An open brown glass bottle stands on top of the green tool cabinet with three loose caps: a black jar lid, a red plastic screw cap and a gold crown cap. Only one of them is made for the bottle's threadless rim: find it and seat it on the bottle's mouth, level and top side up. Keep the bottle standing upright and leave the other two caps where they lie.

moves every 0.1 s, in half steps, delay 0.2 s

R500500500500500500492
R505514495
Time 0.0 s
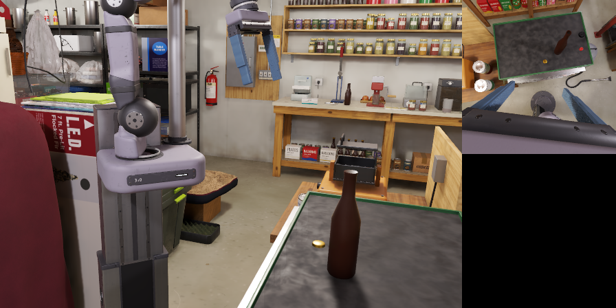C515 R525517509526595484439503421128e433469519

R516536485500500500485
R526560475
R536580465498498500492
R541590460
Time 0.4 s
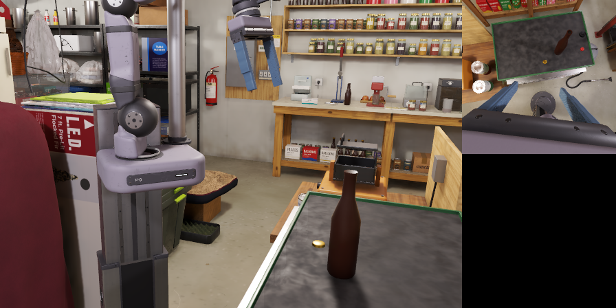C515 R528525506526595484439503421111e435469520

R543590460498498500491
R544590458497498497500
R544588456497498497492
R544588456
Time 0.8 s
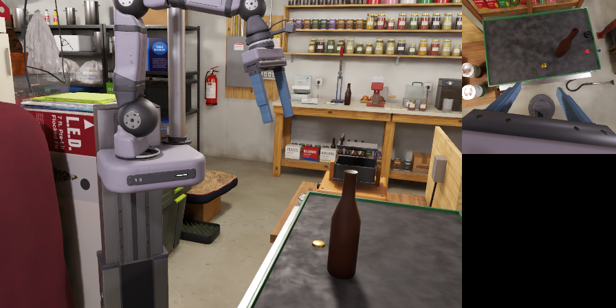C515 R538545497527595483440502420094e444468519

R546590459498500500491
R546590459498498498500
R544590458497498497492
R542592458
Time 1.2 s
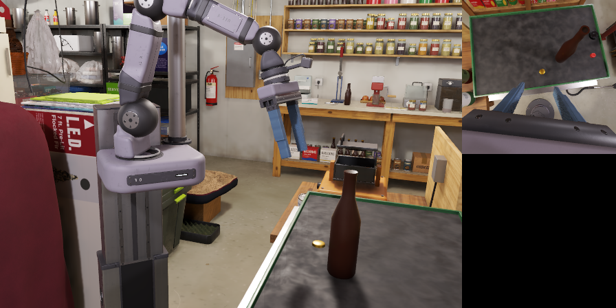C515 R547565487527595482441502419077e459470516

R541594460498498498491
R541594462498498498500
R538594465497498497492
R531590472
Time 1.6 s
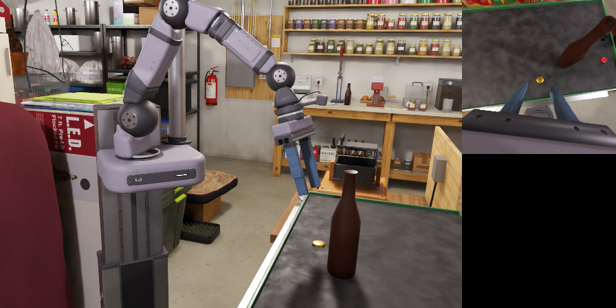C515 R556586478528594481442501419060e475476510

R523578480498500498492
R515562487
R510546492
R505532497
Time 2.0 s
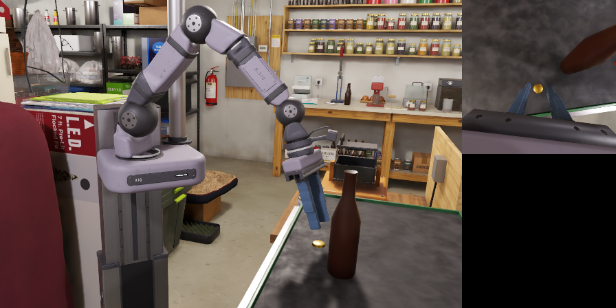C515 R561603474528594480442500418044e487485505

R500522500
R500512500
R500506500
hold
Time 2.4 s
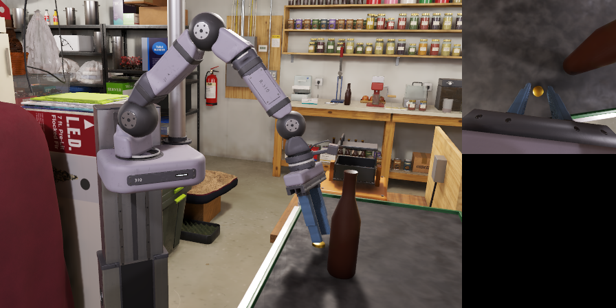C515 R562608473529594480442500418044e490487504

hold
R500502500
R500508500
R500514502
R502514502
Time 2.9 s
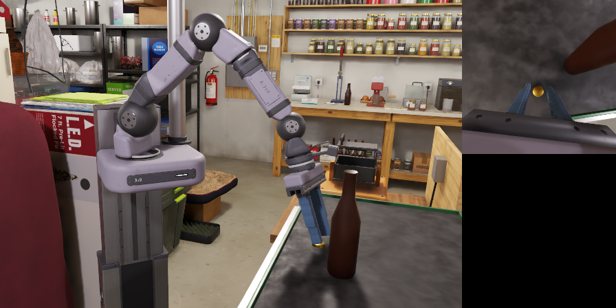C515 R562609473529594480442500418044e491488504

R500512500
R500508500
hold
hold
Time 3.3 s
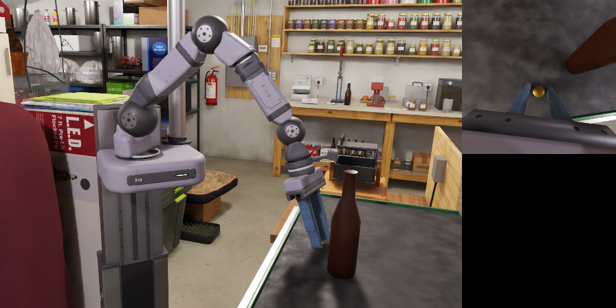C515 R562612473529594480442500418044e492489503

hold
R500500500500500500460
R500500500500500500460
R500500500500500500490
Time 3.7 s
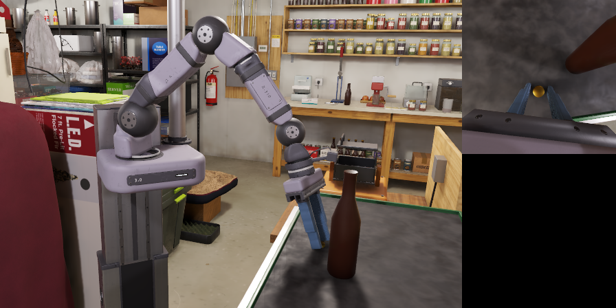C515 R562612473529594480442500418033e492489503

R500500500500500500490
R500500500500500500490
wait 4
R500478500
R500452498500502500500
R499426496500504500500
R499408494500508502500
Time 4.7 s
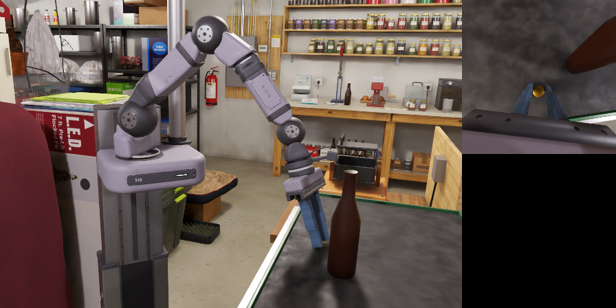C515 R562609473529594480442500419033e490487504

R498402489500508502500
R501402486500508500500
R500406480500510500500
R501406476500510500500
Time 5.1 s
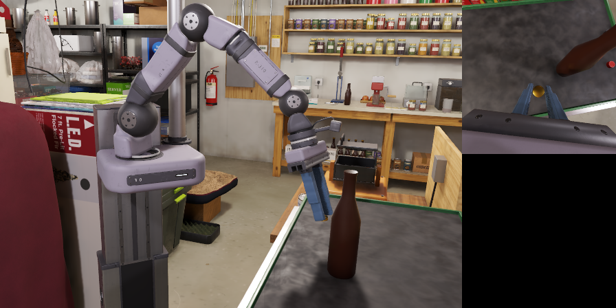C515 R561589472528594478438500422033e480480507

R502408472500508500500
R501410465500508502500
R503412456500508502500
R503420447500508500500
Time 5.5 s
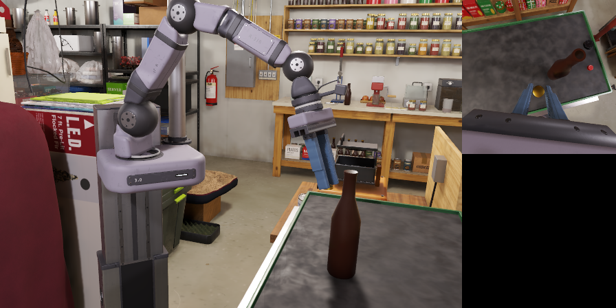C515 R562568466526594476433500426033e475477507

R504440444500508500500
R504460444500506500500
R504482452
R504498462
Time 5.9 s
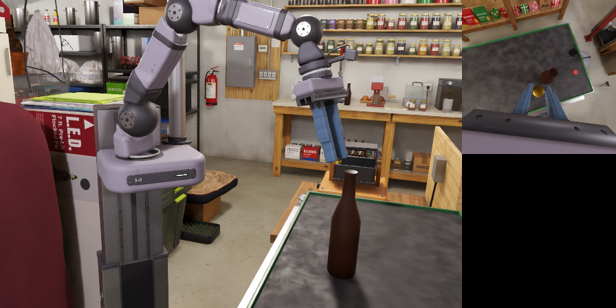C515 R562552455524594475428500430033e477479503

R501506476
R501506484
R502504492
R501504496
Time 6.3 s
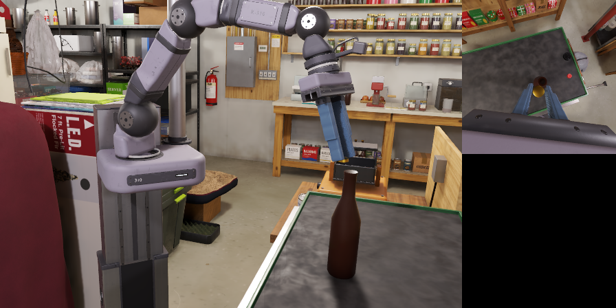C515 R563552447524594475428500431033e479480500

hold
hold
hold
R506500493
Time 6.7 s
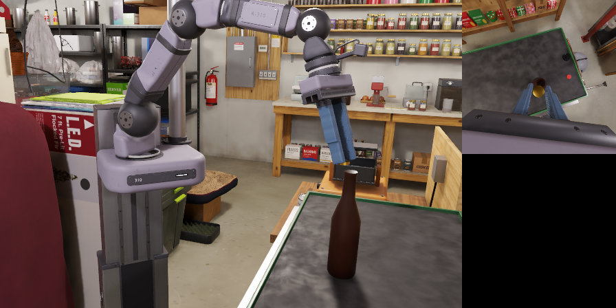C515 R563552446524594475428500431033e479481500

R511502486
R512504480
R512506482
R509506486
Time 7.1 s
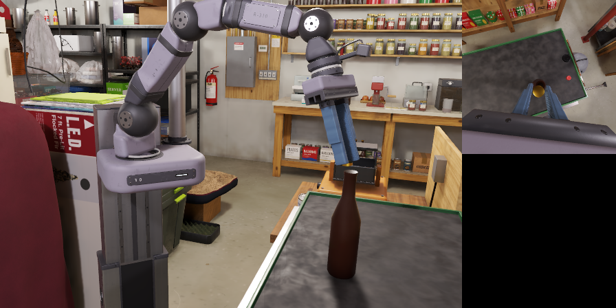C515 R565553444524594475428500431033e481483498

R506508491
R503508495
R502508498
R500508500
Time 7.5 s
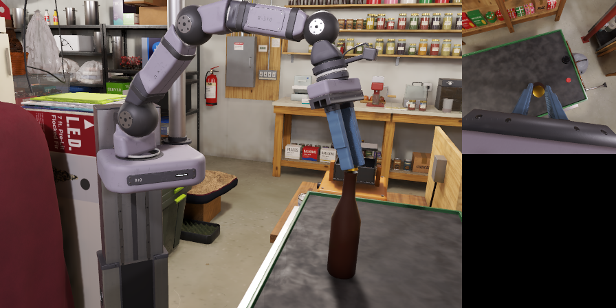C515 R566554441524594475428500431033e483484497

R500506500
R500506500
R500508500
R500508500
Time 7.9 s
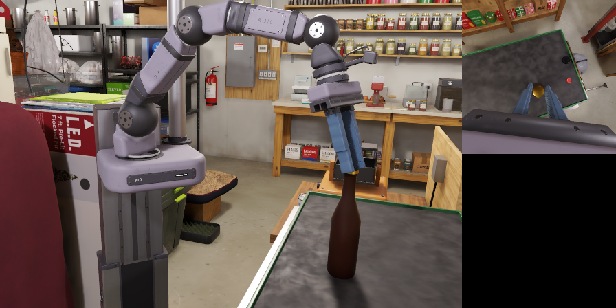C515 R566556441524594475428500431033e483484496

R500508500
hold
hold
R500504500500502500513
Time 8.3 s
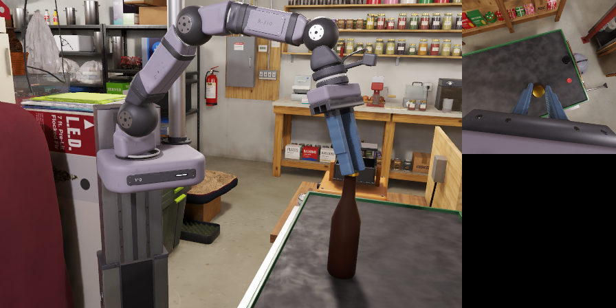C515 R566557441525594475428500431033e483484497

R500500500500502500525
R500496500
R500488500500500500522
R497472503
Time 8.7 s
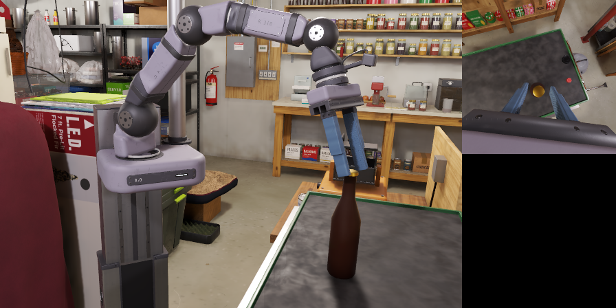C515 R566556441524594475427500431058e483484497

R494456507500500500525
R486438516
R477430524500500500523
R471440529
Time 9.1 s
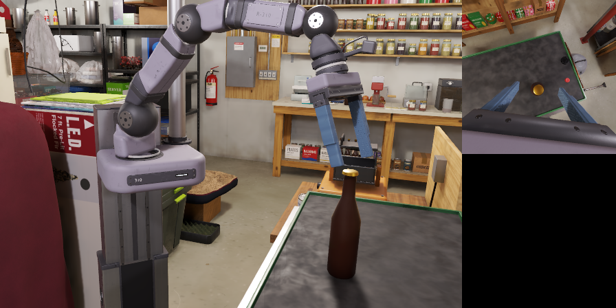C515 R565547443524594474427500431105e481482498

R469456530
R482478519
R495494505
hold
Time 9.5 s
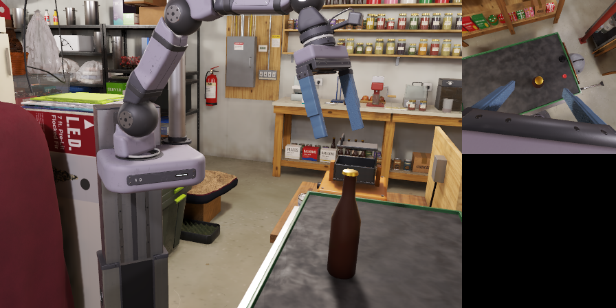C515 R559537449525593474427500431128e475478502

hold
hold
hold
hold
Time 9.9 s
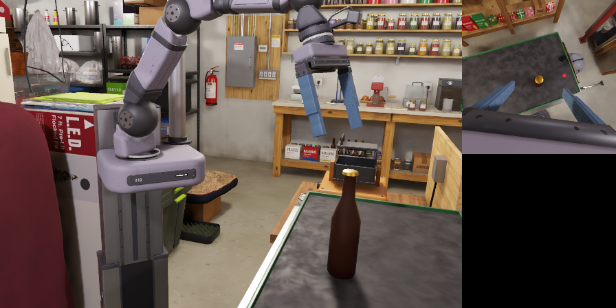C515 R559537449524594474427500431128e475478502

hold
hold
hold
hold
